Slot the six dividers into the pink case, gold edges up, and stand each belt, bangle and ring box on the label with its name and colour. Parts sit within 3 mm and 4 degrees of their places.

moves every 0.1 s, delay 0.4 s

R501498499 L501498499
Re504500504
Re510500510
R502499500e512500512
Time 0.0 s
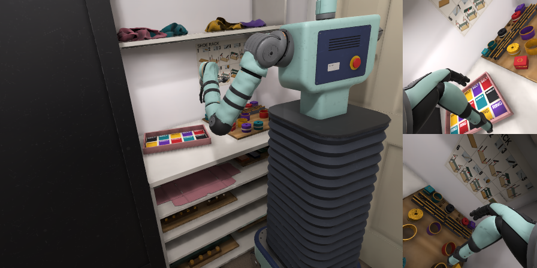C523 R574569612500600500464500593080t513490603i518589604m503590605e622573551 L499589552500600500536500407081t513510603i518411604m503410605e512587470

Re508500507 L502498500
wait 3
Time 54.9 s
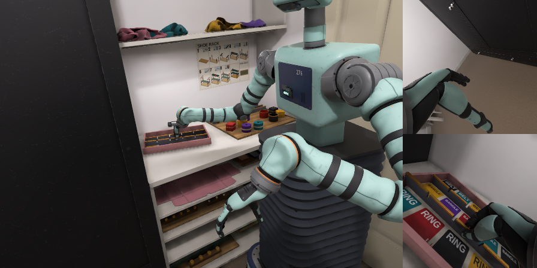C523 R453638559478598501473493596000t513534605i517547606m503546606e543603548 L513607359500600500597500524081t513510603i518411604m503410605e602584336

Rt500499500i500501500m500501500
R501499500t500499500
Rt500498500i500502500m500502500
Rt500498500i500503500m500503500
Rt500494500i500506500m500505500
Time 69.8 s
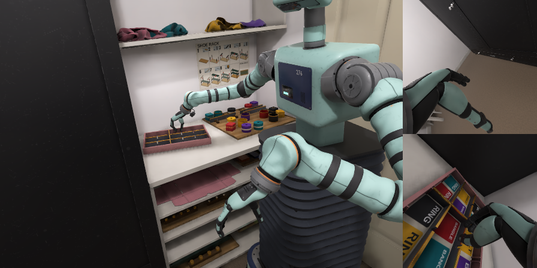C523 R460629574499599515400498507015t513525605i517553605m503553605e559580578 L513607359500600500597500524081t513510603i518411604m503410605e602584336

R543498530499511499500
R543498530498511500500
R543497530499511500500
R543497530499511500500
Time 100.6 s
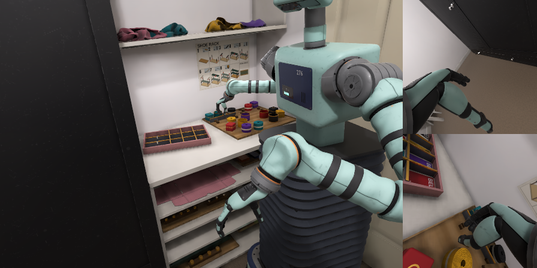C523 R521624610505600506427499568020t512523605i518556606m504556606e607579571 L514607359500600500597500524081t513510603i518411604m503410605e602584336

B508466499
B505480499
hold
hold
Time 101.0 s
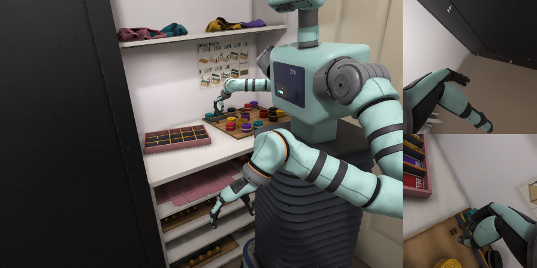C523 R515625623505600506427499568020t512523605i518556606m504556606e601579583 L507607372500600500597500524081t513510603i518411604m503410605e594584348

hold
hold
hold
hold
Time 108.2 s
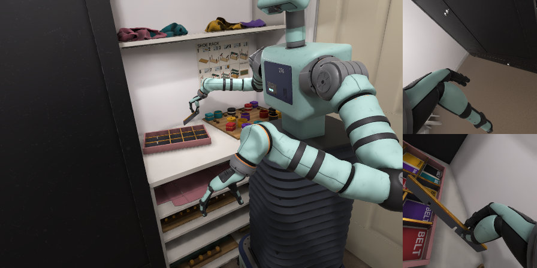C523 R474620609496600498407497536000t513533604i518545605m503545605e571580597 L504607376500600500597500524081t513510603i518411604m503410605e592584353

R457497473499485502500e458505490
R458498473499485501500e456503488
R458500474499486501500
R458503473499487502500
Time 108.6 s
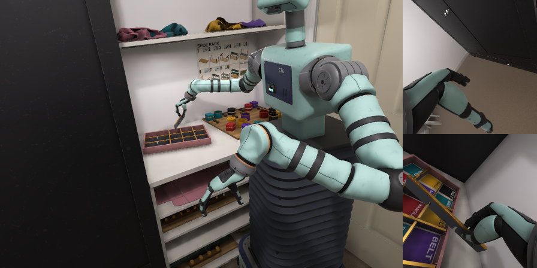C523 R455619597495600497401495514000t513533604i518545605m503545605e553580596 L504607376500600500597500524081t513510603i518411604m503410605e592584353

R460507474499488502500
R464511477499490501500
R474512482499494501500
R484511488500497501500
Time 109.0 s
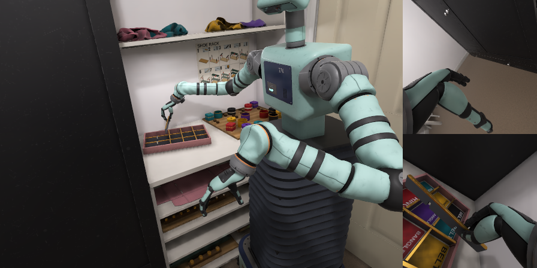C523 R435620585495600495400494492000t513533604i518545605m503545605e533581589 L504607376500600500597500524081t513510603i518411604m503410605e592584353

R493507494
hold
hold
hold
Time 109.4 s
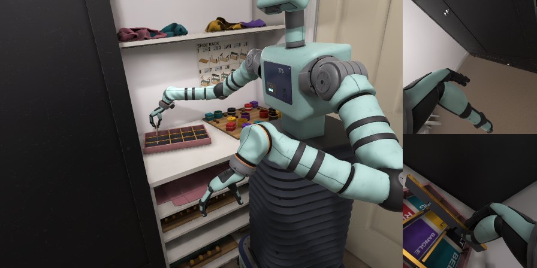C523 R423626577495600493402494481000t513533604i518545605m503545605e520582580 L504607376500600500597500524081t513510603i518411604m503410605e592584353

hold
hold
R502505500499501499500
R503512500499501498500
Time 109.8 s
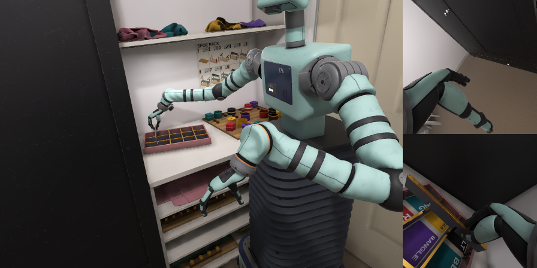C523 R422627577494600493402493481000t513533604i518545605m503545605e519582579 L504607376500600500597500524081t513510603i518411604m503410605e592584353

R503514500
R502511499
R501505499
R501500500
hold
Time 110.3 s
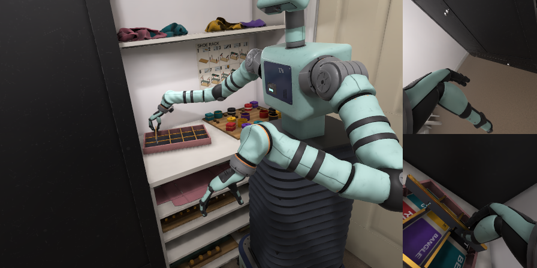C523 R423631577496600493402495482000t513533604i518545605m503545605e519583577 L504607376500600500597500524081t513510603i518411604m503410605e592584353

hold
hold
R501504499
R501509499
R501510500
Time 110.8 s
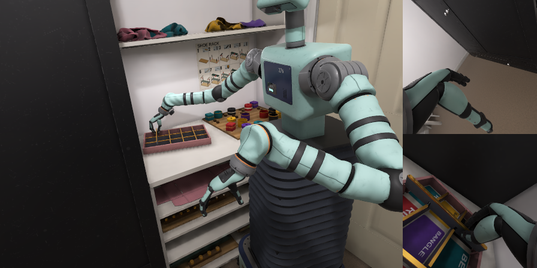C523 R423633577496600493402495482000t513533604i518545605m503545605e519584577 L504607376500600500597500524081t513510603i518411604m503410605e592584353

R501508500
R501504500t500511496i498492497
hold
hold
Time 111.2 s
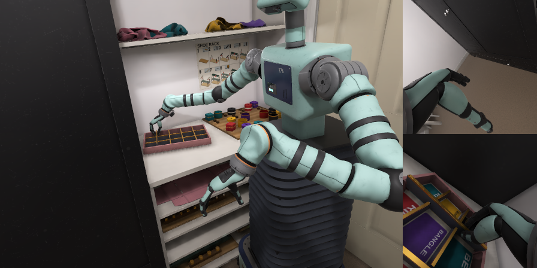C523 R423637577496600493402495482000t513533604i518545605m503545605e518585575 L504607376500600500597500524081t513510603i518411604m503410605e592584353

hold
R501499500t500505498i500496498m501498499
Rt501500500i501500500m500499500
R501499500t500499500i500501500m500501500
Rt500499500i500502500m500502500
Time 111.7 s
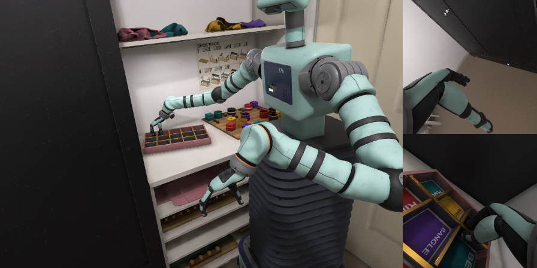C523 R423639577496600493402495482000t512533604i517545605m503545605e518585575 L504607376500600500597500524081t513510603i518411604m503410605e592584353

Rt500498500i500502500m500503500
Rt500498500i500503500m500503500
Rt500492500i500509500m500509500
R501497500t500487500i500513500m500512500
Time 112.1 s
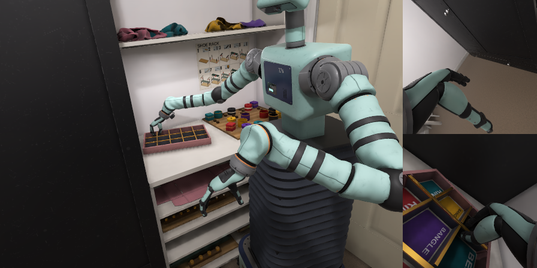C523 R423639577496600493402495482003t512531605i517546605m503546606e518585575 L504607376500600500597500524081t513510603i518411604m503410605e592584353

R501490500t501483500i500517500m500514500
R502481500t501481500i501518500m500515500
R510471500500499500500t500481500i501519500m500516500
R522467501500497500500t500484500i500515500m500518500
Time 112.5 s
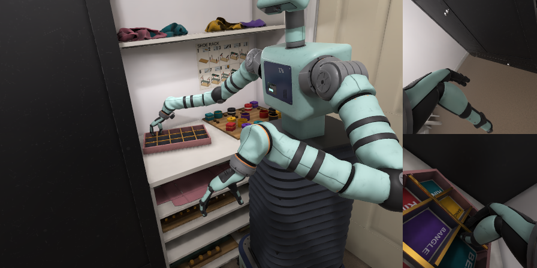C523 R423639577496600493402495482013t512526605i517552605m503552605e518585575 L504607376500600500597500524081t513510603i518411604m503410605e592584353

R536475503501494500500
R548486504501492500500
R553493504500491499500e546500522
R554497503500491499500
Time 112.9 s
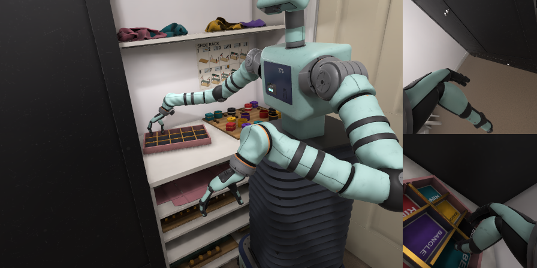C523 R426630577496600493402495481055t513505605i518574606m503571606e524583582 L504607376500600500597500524081t513510603i518411604m503410605e592584353

R553499503500491499500
R554500504500491499500
R554499504500491499500
R554499504500490499500e546495505
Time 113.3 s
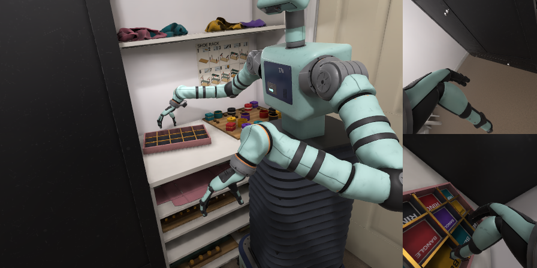C523 R446624579497600494405495470070t513498605i517580606m503581606e544583592 L504607376500600500597500524081t513510603i518411604m503410605e592584353

R554499504501490499500
R554499504501491499500
R554500504500491499500
R554499503500491500500
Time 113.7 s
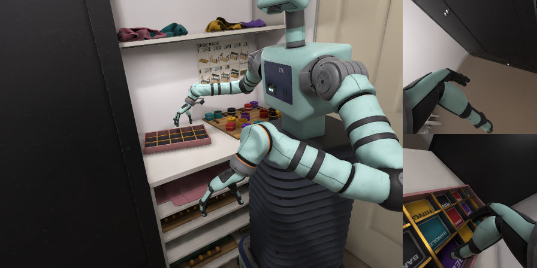C523 R470624580498600495410496457070t513498605i517580606m503581606e566580597 L504607376500600500597500524081t513510603i518411604m503410605e592584353

R554499504501491500500e545492489
R554499504501491499500e543491487
R554499504500491499500
R554500504500491499500
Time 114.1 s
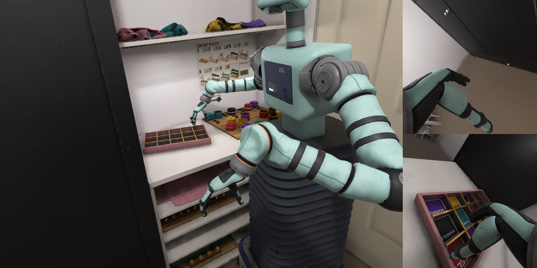C523 R493625582499600496417497445070t513498605i517580606m503581606e586576596 L504607376500600500597500524081t513510603i518411604m503410605e592584353

R554500504501491500500
R554499504501491500500e536488477
R554499504500491499500e532498471
R553500504501491499500e528509464
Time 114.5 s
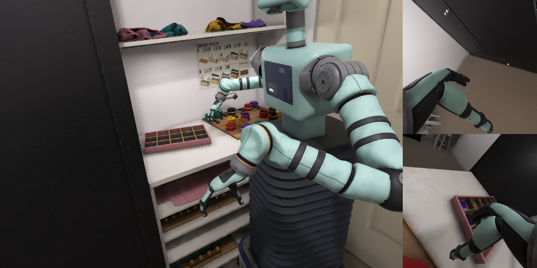C523 R517625584500600497425498434070t513498605i517580606m503581606e605571589 L504607376500600500597500524081t513510603i518411604m503410605e592584353

R553501504501491500500e524512461
R553502504500491500500e519512462
R551505504500492499500e514513464
R548508503501494499500e512505471
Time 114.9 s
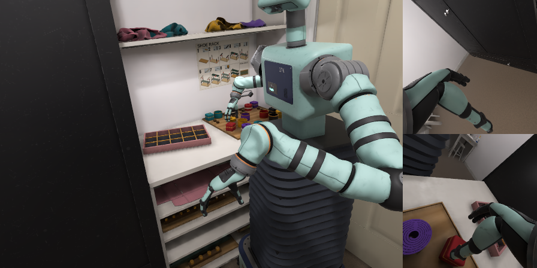C523 R541625586500600499434499424070t513498605i517580606m503581606e620570576 L504607376500600500597500524081t513510603i518411604m503410605e592584353

R537509502501496499500
R525509502500498499500
R512505502
R503501501
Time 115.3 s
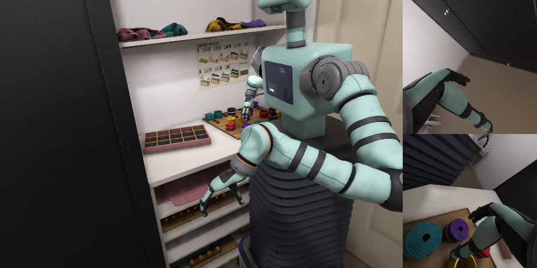C523 R563626588499600500444500417070t513498605i517580606m503581606e628575560 L505607376500600500597500524081t513510603i518411604m503410605e592584353

hold
hold
hold
hold
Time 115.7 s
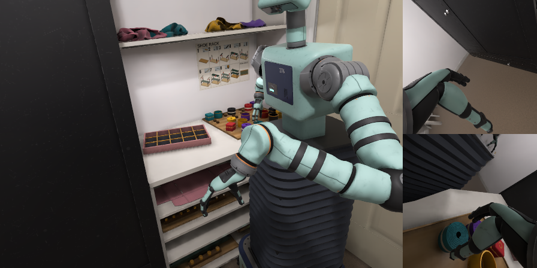C523 R572630589500600500447500415070t513498605i517580606m503581606e629574557 L505607376500600500597500524081t513510603i518411604m503410605e592584353

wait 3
R500506501
R500513501
R500513500
R499509500500499500500
R499504500
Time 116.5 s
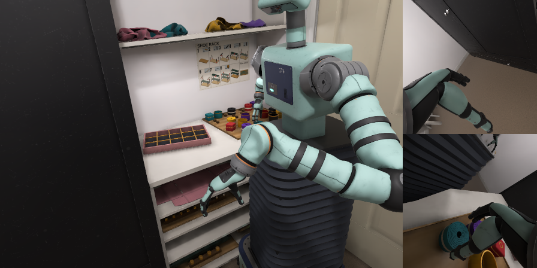C523 R572631589500600500447500415070t513498605i517580606m503581606e629575557 L505607376500600500597500524081t513510603i518411604m503410605e592584353

R500501500
R500499500
hold
hold
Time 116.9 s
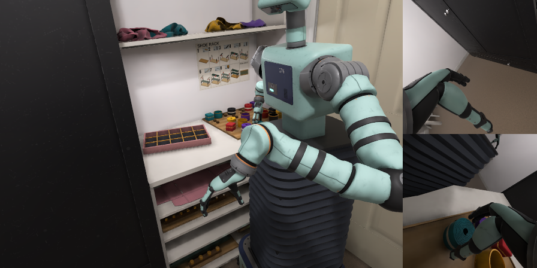C523 R572636589500600500447500415070t513498605i517580606m503581606e627578557 L504607376500600500597500524081t513510603i518411604m503410605e592584353

hold
R500499500t500505500i501496500m500495500
R501500500t500510500i501490500m500489500
Rt500511500i500489500m500489500
Rt500510500i500490500m500490500
Rt500498500i500502500
Rt500507500i500496500m501498499
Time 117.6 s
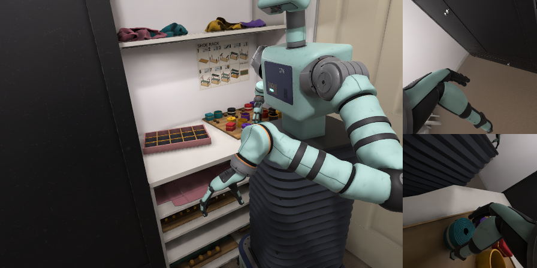C523 R572636589500600500447500415066t513500605i518578606m503579606e627578557 L504607376500600500597500524081t513510603i518411604m503410605e592584353

Rt501518499i499490499m501496499
R500497500t501528496i499484498m501494498
R500490500t501525496m500492498
R499481500t501526496i500483498m500490498e505490502
R498469500500501500500t502525496e508483504
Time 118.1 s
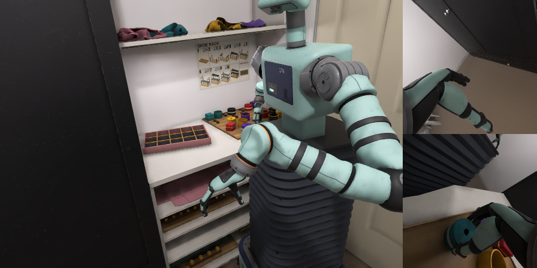C523 R573636589500600500447500415053t513505605i518571606m503570606e627578557 L504607376500600500597500524081t513510603i518411604m503410605e592584353

R494462500500502500500e508478509
R478467499499508500500e500492510
R461476499499514500500e491510509
R452487499500516501500e484519511
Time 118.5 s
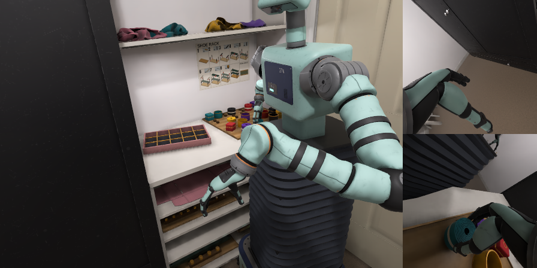C523 R572630589500600500447500415051t512507605i518571606m503570605e630573558 L504606376500600500597500524081t513510603i518411604m503410605e592584353

R448495499500517501500e481521513
R448498499500518500500e478522514
R448499499500518501500e475522514
R448499498500518501500e473522513
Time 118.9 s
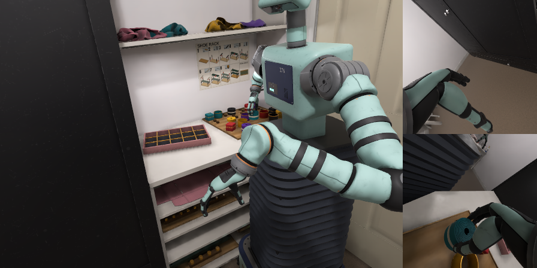C523 R560617588500600500435500424051t513507605i518570606m503570605e627574562 L505606376500600500597500524081t513510603i518411604m503410605e592584353

R448499498500518501500e470522514
R448498498500518501500e469516517
R448499498501518501500
R448499498501518501500
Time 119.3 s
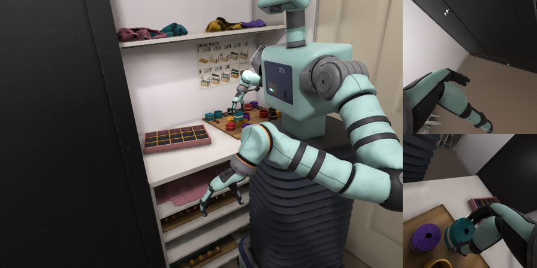C523 R537617588500600500417500444051t513507605i518570606m503570605e616584569 L504607376500600500597500524081t513510603i518411604m503410605e592584353

R448499499500518500500e458518513
R448498499500518500500e454518510
R447498498501519501500e452516506
R448499498501519501500e450514503
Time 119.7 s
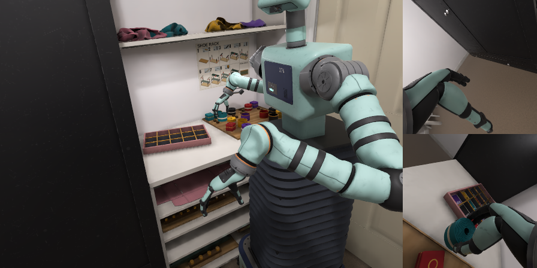C523 R514617586500600500405500469051t513507605i518570606m503570605e600590577 L504607376500600500597500524081t513510603i518411604m503410605e592584353

R449499498501518501500e448513500
R448498498501518501500e446511496
R448498498501518500500e444508493
R449499498501518500500e445505489
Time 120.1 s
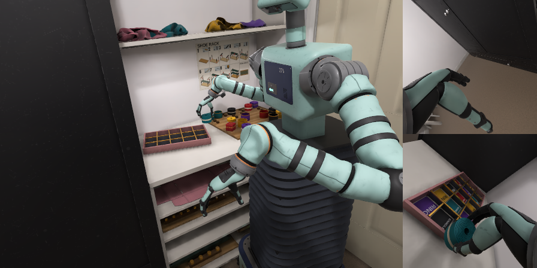C523 R490617585500600499400500497051t513507605i518570606m503570605e579597581 L504607376500600500597500524081t513510603i518411604m503410605e592584353

R449499498501517500500e445503486
R449500498501517501500
R449502498501517501500
R451505498501515500500
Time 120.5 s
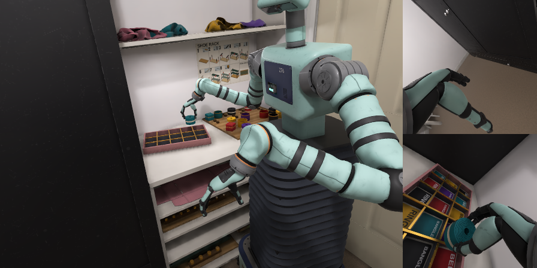C523 R467617585500600500403500525051t513507605i518570606m503570605e555601578 L504607376500600500597500524081t513510603i518411604m503410605e592584353

R455508498501512500500
R466509498501508501500
R479509499
R491505499500501500500
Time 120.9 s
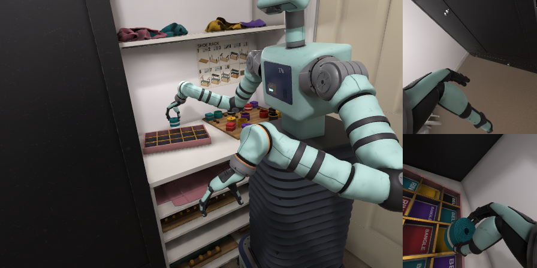C523 R444618584500600500413500549051t513507605i518571606m503570605e531599570 L504607376500600500597500524081t513510603i518411604m503410605e592584353

hold
R501499500
hold
R501500500
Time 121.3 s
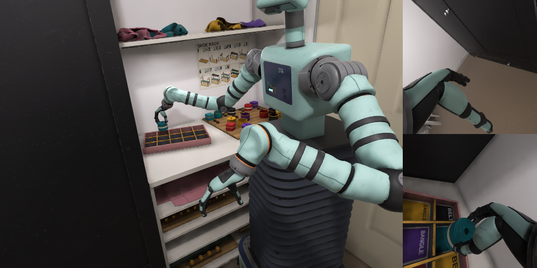C523 R430622583500600500418500557051t513507605i518570606m503570605e522595566 L504607376500600500597500524081t513510603i518411604m503410605e592584353

R501507500500500501500
R502515500499500502500
R503519500
R502519500
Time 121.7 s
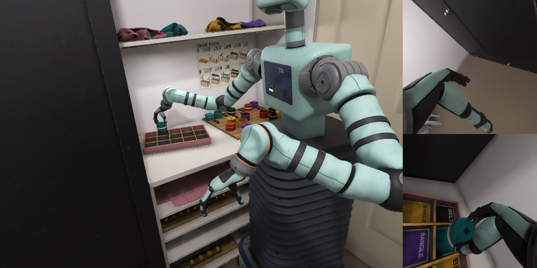C523 R430623583500600500418500558051t513507605i518570606m503570605e522595566 L504607376500600500597500524081t513510603i518411604m503410605e592584353

R501514500
R501509499
R501504500
R501500500
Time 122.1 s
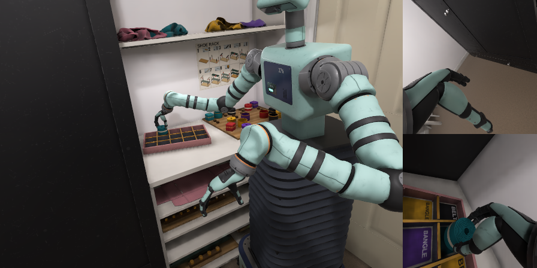C523 R431630583499600499418499558051t513507605i518570606m503570605e524597566 L504607376500600500597500524081t513510603i518411604m503410605e592584353

hold
hold
hold
hold
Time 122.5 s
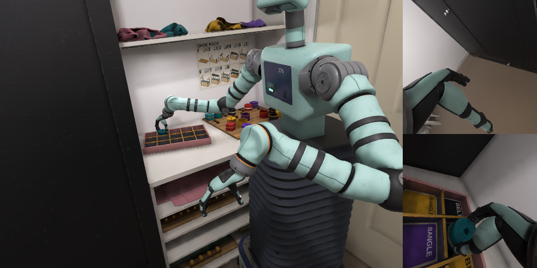C523 R431635583499600499418499558051t513507605i518570606m503570605e524597566 L504607376500600500597500524081t513510603i518411604m503410605e592584353

R502497500
hold
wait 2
R501499500t501513499i499491499m500495499
R501500500t500501500i500499500m500499500
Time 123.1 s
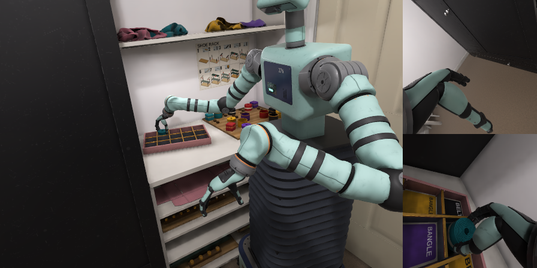C523 R431634583499600499418499558051t513507605i518570606m503570605e525597566 L504607376500600500597500524081t513510603i518411604m503410605e592584353

Rt500499500i500501500m500501500
Rt500499500i500502500m500502500
Rt500499500i500502500m500503500
R501497500t500498500i500503500m500503500
R501490500t500492500i500508500m500509500
R504482502t500490500i500511500m500511500
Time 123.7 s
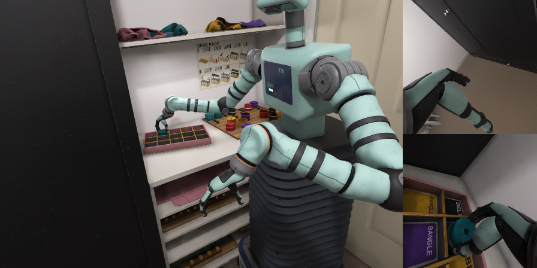C523 R431635583499600499418499558054t513505605i518572606m503571605e525597566 L504607376500600500597500524081t513510603i518411604m503410605e592584353

R515477509501501499500
R527477517501502499500
R537484524501502499500i499501500
R543492528501503499500e534504518
